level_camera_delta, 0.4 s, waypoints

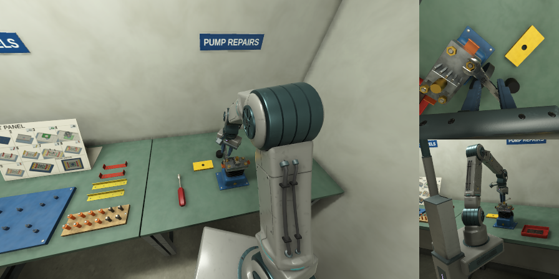R 102 549 487, -3 100 2, -83 -3 55, 27. Base. Head 11 43. Camera 722, 2 69 73, 100 -3 0

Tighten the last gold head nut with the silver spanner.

R515498496500496501473 B500500502 E499500
